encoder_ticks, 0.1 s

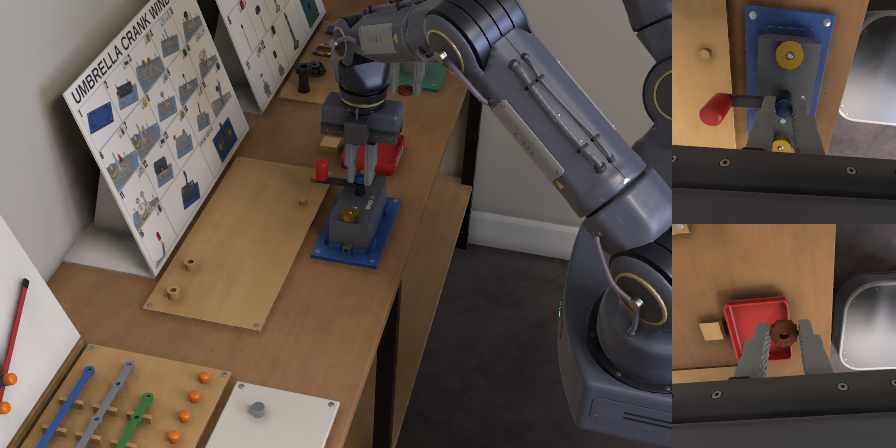R joints 18 32 5 89 -27 56 -91, 494 -353 110, 0 0 -100, -100 -3 0, 26. L joints -32 64 6 67 -24 63 -39, 501 -112 89, 0 0 -100, -100 -3 0, 15. Torso joints 464. Base. Camera 147 1218 1010, 23 -77 -59, -96 -29 1
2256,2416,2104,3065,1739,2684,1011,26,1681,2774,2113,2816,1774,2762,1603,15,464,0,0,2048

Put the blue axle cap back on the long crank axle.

2256,2417,2104,3064,1739,2685,1010,17,1683,2779,2112,2819,1772,2755,1604,8,464,0,0,2048
